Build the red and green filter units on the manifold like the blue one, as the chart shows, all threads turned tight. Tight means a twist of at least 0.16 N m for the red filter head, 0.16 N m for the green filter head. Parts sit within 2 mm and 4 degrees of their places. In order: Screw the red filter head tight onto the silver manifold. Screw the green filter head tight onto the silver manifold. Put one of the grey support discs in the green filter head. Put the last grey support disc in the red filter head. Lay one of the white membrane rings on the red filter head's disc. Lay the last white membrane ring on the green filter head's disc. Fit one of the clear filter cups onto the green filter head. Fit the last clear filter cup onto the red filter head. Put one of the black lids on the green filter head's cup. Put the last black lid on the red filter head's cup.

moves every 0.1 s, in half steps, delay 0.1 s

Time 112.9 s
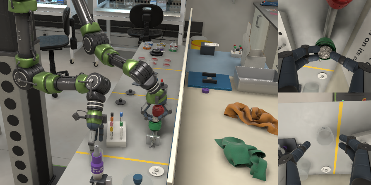C526 R464678499500600500509500600074t500454646i512545647m488544647e388632553 L524678549500600500600500497022t500520629i512481631m488481631e451612615

Lt500504500i500496500m500496500
Lt500505500i500494500m500494500
hold
Lt500503501
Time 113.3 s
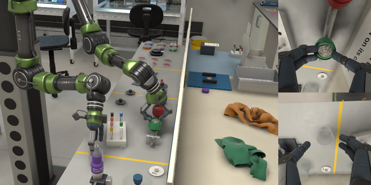C526 R464678499500600500509500600074t500454646i512545647m488544647e388632553 L524679549500600500600500497031t500525629i512476631m488476631e451612615

hold
hold
L500488503t500506501i500497500m500497500
L499476504500498500500t500507501i500496500m500496500
L494458517500490500500t500507501
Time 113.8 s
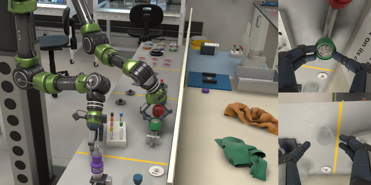C526 R464678499500600500509500600074t500454646i512545647m488544647e388632553 L524678549500600500600500497035t500527629i512474631m488474631e451612615

L484450535500482500500t500502500
L470458566500472500500t500499500
L457474596500466500500
L451492618500462500500
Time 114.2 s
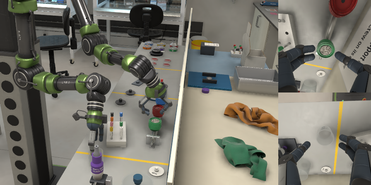C526 R465679499500600500509500600074t500454646i512545647m488544647e388632553 L522672553500600500600500506044t500532630i512471631m488470631e448615618

L448502630500458500500
L449508634501458501500
L452512637501458501500
L456512638501458501500
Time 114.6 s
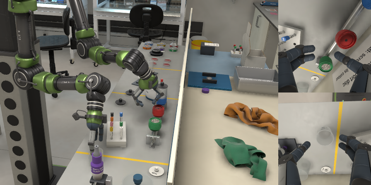C526 R464678499500600500509500600074t500454646i512545647m488544647e388632553 L514671573500600500596500528043t500531630i512471631m488470631e439624631

L458512640500456500500
L463512642500456500500
L466512642501456501500
L472512643501458501500
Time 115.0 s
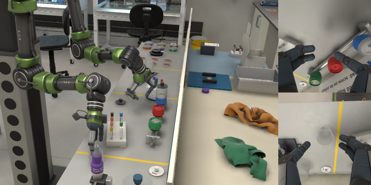C526 R465678499500600500509500600074t500454646i512545647m488544647e388632553 L508673595500600499587500550043t500531630i512471631m488470631e429629645

L475512643501458501500
L480512643503458500500
L483512643503458500500
R499498501 L489512643501456499500
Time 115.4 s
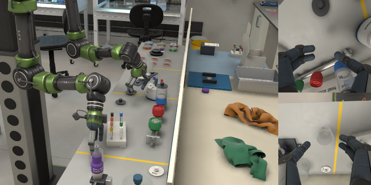C526 R465678499500600500509500600074t500454646i512545647m488544647e388632553 L504675618500600499572501569043t500531630i512471631m488470631e420631654

L491512643500456500500
L496512644500458500500
L501512644503458500500
L504512644503458500500
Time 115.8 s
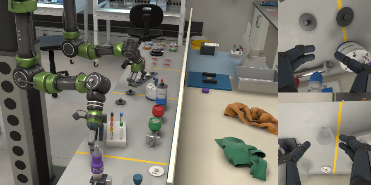C526 R465678500500600500509500600074t500454646i512545647m488544647e388632553 L502677641500600499553501585043t500531630i512471631m488470631e414632659

L508512643503456500500
L514512643503456500500
L517512643503458500500
L523512643501458499500
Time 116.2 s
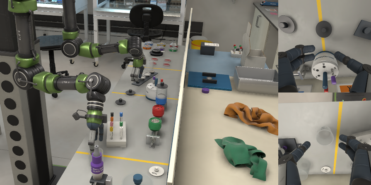C526 R465678500500600500509500600074t500454646i512545647m488544647e388632553 L504680665500600499532501595043t500531630i512471631m488470631e413632659

L524512642501458499500
L530512642501456499500
L534512640503458500500
L537510640503458500500
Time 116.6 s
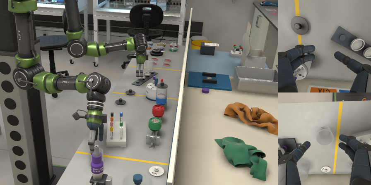C526 R465678500500600500509500600074t500454646i512545647m488544647e388632553 L508682687500600499508501600043t500531630i512471631m488470631e421632660

L541510639503458500500
L542510638501456501500
L544510636500456500500
L547510636501458499500
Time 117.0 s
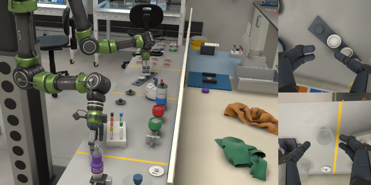C526 R465678500500600500509500600074t500454646i512545647m488544647e388632553 L514684710500600499484501599043t500531630i512471631m488470631e435629666

L548510632501458499500
L547508622503462500500
L543506607503466500500
L533502580503474500500
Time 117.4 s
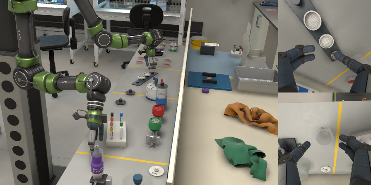C526 R465678500500600500509500600074t500454646i512545647m488544647e388632553 L522686732500600499461501592043t500531630i512471631m488470631e452622678

L522500554501482499500
L511498528
hold
L500498503500498500500
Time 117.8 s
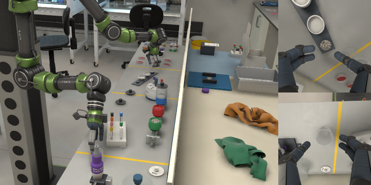C526 R465678500500600500509500600074t500454646i512545647m488544647e388632553 L527687743500600500450500587043t500531630i512471631m488470631e462614686

hold
hold
hold
L496508499t500499500i500501500m500501500
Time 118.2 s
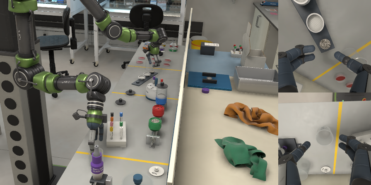C526 R465678500500600500509500600074t500454646i512545647m488544647e388632553 L527687743500600500449500586043t500531630i512471631m488470631e463613687

L494522497
L493542499501500499500
L493556499
L496554499
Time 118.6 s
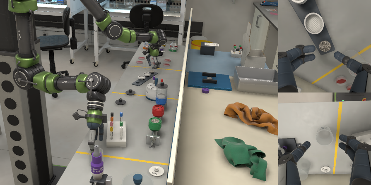C526 R465678500500600500509500600074t500454646i512545647m488544647e388632553 L527691743500600500449500586041t500530630i512471631m488471631e463613687

L496542499
L497524497
hold
L499502499
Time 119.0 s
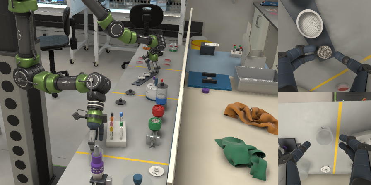C526 R465678500500600500509500600074t500454646i512545647m488544647e388632553 L526698743500600500449500586041t500530630i512471631m488471631e465611688

hold
hold
hold
Lt500495500i500505500m500505500
hold
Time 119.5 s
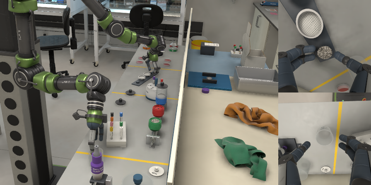C526 R465678500500600500509500600074t500454646i512545647m488544647e388632553 L527699743500600500449500586041t500530630i512472631m488471631e465611688

Lt500495500i500505500m500505500
Lt500495500i500505500m500505500
Lt500495500i500505500m500505500
Lt500497500i500505500m500505500
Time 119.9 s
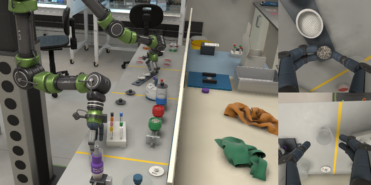C526 R465678500500600500509500600074t500454646i512545647m488544647e388632553 L527699743500600500449500586027t500523630i512478631m488478631e465611688

Lt500498499i500501499m500501499
Lt500496497i500502498m500502498
L497494500
L497484500t500496498i500503499m500503499
L497464497500504500500
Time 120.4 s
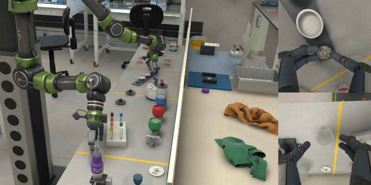C526 R465678500500600500509500600074t500454646i512545647m488544647e388632553 L527698743500600500449500586024t500521628i512479630m488479630e465611688

L496438490500510500500t500497500
L490418470500516500500t500497499i500503499m500503499
L485406445500522500500t500496498
L478412415500524500500t500495498i500504499m500504499
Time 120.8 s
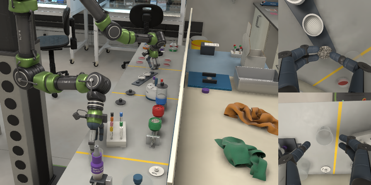C526 R465678500500600500509500600074t500454646i512545647m488544647e388632553 L526691742500600500453500588022t500520629i512480630m488480630e461615685

L474428391500526500500
L470448375500528500500t500494498i500504499
L469462368500528500500t500494497m500504499
L470468364499528501500m500505499
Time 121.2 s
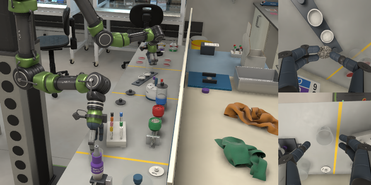C526 R465678500500600500509500600074t500454646i512545647m488544647e388632553 L523678727501600501466500594022t500520629i512481630m488480630e450623675

L473472364499528501500
L476472364499528501500
L477474363499528501500
L480472363500528500500
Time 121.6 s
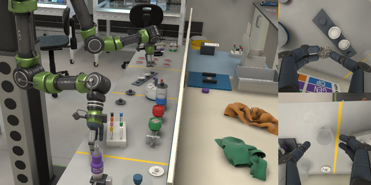C526 R465678500500600500509500600074t500454646i512545647m488544647e388632553 L519674705500600501481499598022t500520629i512481630m488480631e439628665

L483474363499528501500
L487472364497528500500
L491474363497528500500
L493474361497528500500
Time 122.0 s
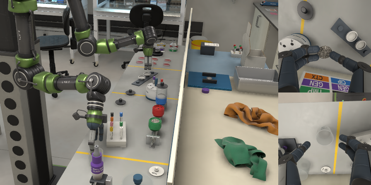C526 R465678500500600500509500600074t500454646i512545647m488544647e388632553 L516669682500600501497499600022t500520629i512481630m488480631e432630660

L494474363499528501500
L499472364500528500500
L503472363500528500500
L506472363497528500500
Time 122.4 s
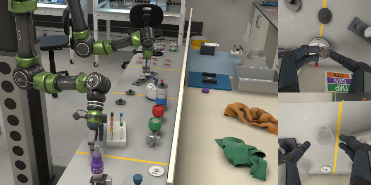C526 R465678500500600500509500600074t500454646i512545647m488544647e388632553 L516665660500600501513499599022t500520629i512481630m488480631e431630656

L508472363497526500500
L510472364497526500500
L513472364499528501500
L516474364499528501500
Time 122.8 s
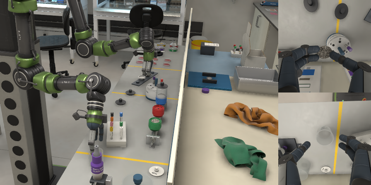C526 R465678500500600500509500600074t500454646i512545647m488544647e388632553 L517661637500600501528499596022t500520629i512481630m488480631e435629651

L518474364499528501500
L523472366499528499500
L525472366499528499500
L528474366499528499500
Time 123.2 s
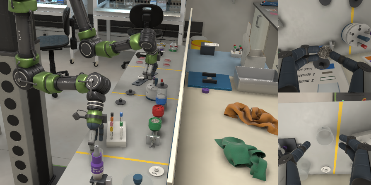C526 R465678500500600500509500600074t500454646i512545647m488544647e388632553 L520657615500600501542499591022t500520629i512481630m488480631e442626642

L528478366497528500500
L530492373497526500500
L528514383497526500500
R499498501 L522540405500524500500
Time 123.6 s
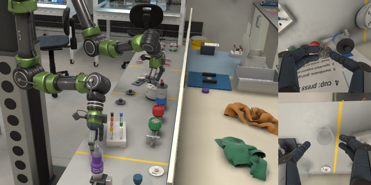C526 R465678499500600500509500600074t500454646i512545647m488544647e388632553 L525653593500600500556500583022t500520629i512481630m488480631e450620630

L515564432500522500500
L507570459499518499500
L503560480499514499500
L500540494
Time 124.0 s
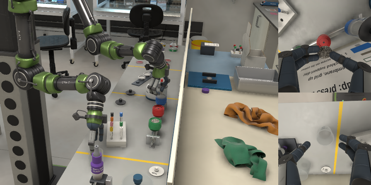C526 R465678499500600500509500600074t500454646i512545647m488544647e388632553 L529662580499600501566500575022t500520629i512481630m488480631e453615624

hold
hold
hold
hold
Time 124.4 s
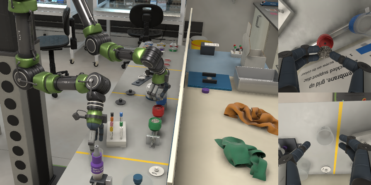C526 R465678499500600500509500600074t500454646i512545647m488544647e388632553 L529667579500600501569500573022t500520629i512481630m488480631e453616624

hold
L499506504
L499516504497500500500
L497534506
L499546504
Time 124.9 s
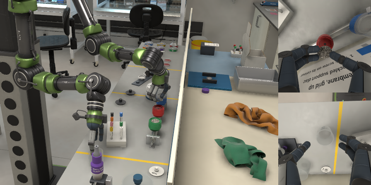C526 R465678499500600500509500600074t500454646i512545647m488544647e388632553 L529669579500600500569500573022t500520629i512481630m488480631e452616624

L499548504
L497540503
L497530503
L499522501t500495497i500503499m500504498
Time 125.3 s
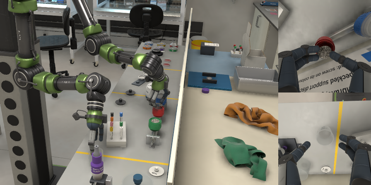C526 R465678499500600500509500600074t500454646i512545647m488544647e388632553 L529676580500600500569500573022t500520629i512481630m488480631e452616624

Lt500498499i500501500m500501500
Lt500501500i500499500m500499500
Lt500502500i500498500m500498500
Lt500504500i500496500m500496500
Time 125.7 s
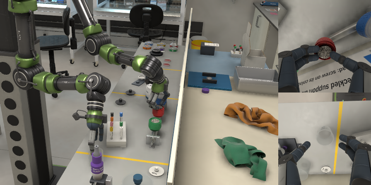C526 R465678499500600500509500600074t500454646i512545647m488544647e388632553 L529678579500600500569500573023t500520629i512480631m488480631e452616624

Lt500506500i500494500m500495500
hold
hold
Lt500503501i500499500
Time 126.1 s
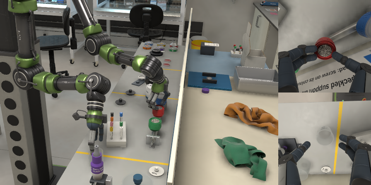C526 R465678499500600500509500600074t500454646i512545647m488544647e388632553 L529678579500600499569500573033t500526629i512474631m488475631e452616624

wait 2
L497494503
L497484503
L497470503t500499500
L499460501
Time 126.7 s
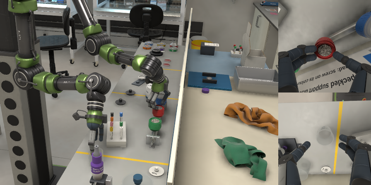C526 R465678499500600500509500600074t500454646i512545647m488544647e388632553 L529677580500600499569500573036t500528630i512474631m488475631e452616624

L499462501
L499470501
L497482503
hold
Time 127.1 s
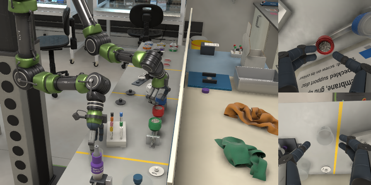C526 R465678499500600500509500600074t500454646i512545647m488544647e388632553 L529672579500600499569500573035t500527630i512474631m488475631e452616625

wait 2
L499498501t500501500
Lt500506506i500494506m500494506
Lt500521514i500480514m500479514
Lt500537516i500463516m500463516
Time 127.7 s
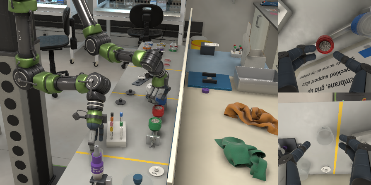C526 R465678499500600500509500600074t500454646i512545647m488544647e388632553 L529671579500600499569500573043t500531633i512470635m488471635e452616625

Lt500537510i500461509m500461509
Lt500523503
Lt500513499i500488499m500488499
Lm500496499
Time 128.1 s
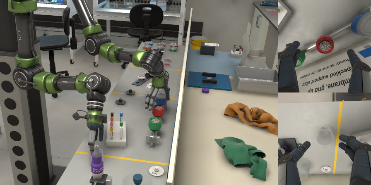C526 R465678499500600500509500600074t500454646i512545647m488544647e388632553 L529671579500600499569500573125t500571647i512428647m488428647e452616624

Lt500503499
L497496503t500498500i500503500m500503500
L499488504500498500500t500497501i500503501m500503501
L499474504500496500500t500498500i500503500m500502500
L500446508500490500500t500497499i500503499m500503499
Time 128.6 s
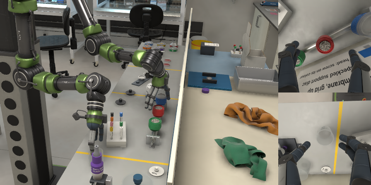C526 R465678499500600500509500600074t500454646i512545647m488544647e388632553 L529671579500600499569500573126t500573646i512428647m488428647e452616625

L501420518500484500500i500503499m500503499
L504400538500478500500t500497499i500503499m500504499
L506396564500474500500t500496500i500504500m500505500
L510412593500472500500t500495500i500505500m500505500
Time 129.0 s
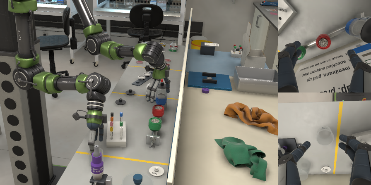C526 R465678499500600500509500600074t500454646i512545647m488544647e388632553 L529660582500600500563500578119t500569646i512432647m488433647e453616625

L514436618500472500500t500495500i500505500m500505500
L517466635500472500500t500496500i500505500m500504500
L516488642501472501500t500499500i500501500m500502500
L513500644501470501500t500495501i500504501m500505501
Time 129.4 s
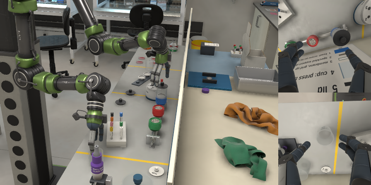C526 R465678499500600500509500600074t500454646i512545647m488544647e388632553 L532648598501600499550501587107t500563646i512439647m488439647e454618631

L510506644501470501500t500496500i500505500m500505500
L504508644500470500500m500505500
L500510646500472500500t500497499i500504499m500504499
L494508646500472500500t500496500i500504500m500505500
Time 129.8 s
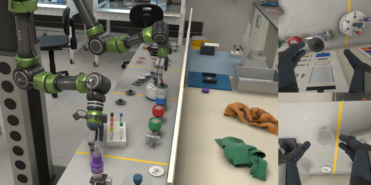C526 R465678499500600500509500600074t500454646i512545647m488544647e388632553 L534649622500600499535501594098t500559646i512444647m488444647e454621640

L490508644500472500500t500496500i500505500m500505500
L484508644501470501500t500495500i500505500m500505500
L480510643501470501500t500496500i500505500m500505500
L475508643503470500500t500496500i500505500m500505500
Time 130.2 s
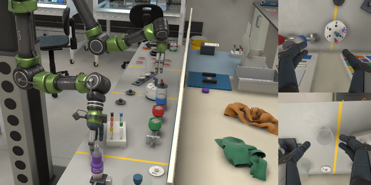C526 R465678500500600500509500600074t500454646i512545647m488544647e388632553 L533650645500600498520502598088t500554646i512449647m488450646e451624649

L467510641501472499500t500495500i500505500m500505500
L463508640501472499500i500505500m500505500
L456510638501472501500t500495500i500505500m500505500
L452508637501472501500t500495500i500505500m500505500
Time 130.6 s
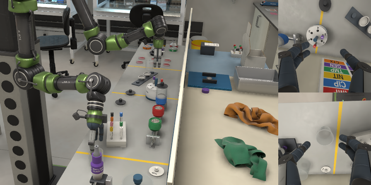C526 R465678500500600500509500600074t500454646i512545647m488544647e388632553 L529652668500600499503501600076t500549646i512455647m488455646e447626657

L446510634501472501500t500495500i500505500m500505500
L444514631501470499500t500495500i500505500m500505500
L441524628501470499500t500495500i500505500
L441544620501470501500t500495500
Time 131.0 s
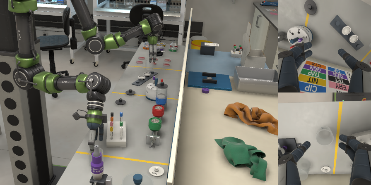C526 R465678500500600500509500600074t500454646i512545647m488544647e388632553 L521654690500600499487501599065t500543646i512460647m488461646e443627663

L447566608501472501500t500498500i500501500
L455592589501472501500t500495500i500504500m500505500
L465610568503472500500t500498500i500502500m500501500
L477614545501474499500i500500501
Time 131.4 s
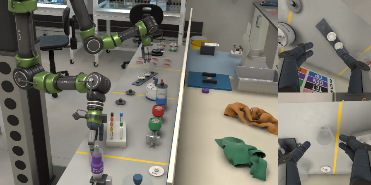C526 R465678500500600500509500600074t500454646i512545647m488544647e388632553 L512663708500600499471501596057t500539646i512464647m488464646e438628667

L484608527501476499500i500499500
L490584513500482500500
L494560506500488500500
hold
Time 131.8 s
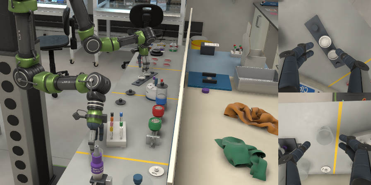C526 R465678500500600500509500600074t500454646i512545647m488544647e388632553 L510681714500600499458501591056t500537646i512464647m488464646e436629668

L497514500501496499500
hold
hold
hold
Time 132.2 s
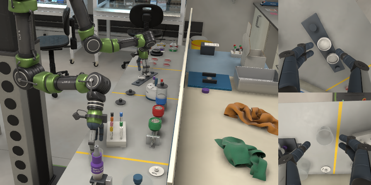C526 R465678500500600500509500600074t500454646i512545647m488544647e388632553 L509685715500600499455501589056t500537646i512464647m488464646e437628668

hold
hold
L500498497
hold
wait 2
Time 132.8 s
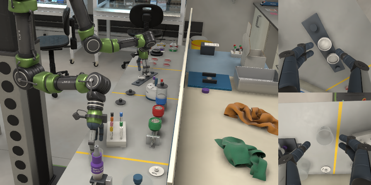C526 R465678500500600500509500600074t500454646i512545647m488544647e388632553 L510685714500600499455501589056t500537646i512464647m488464646e437629668

L497508500t500499500i500501500m500501500
L494518500
L494534500501500501500
L494544500
L497542500
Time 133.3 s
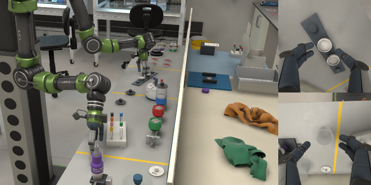C526 R465678500500600500509500600074t500454646i512545647m488544647e388632553 L509688714500600499455500589054t500537646i512465647m488465646e437629668

L497534500
L500520500
hold
hold
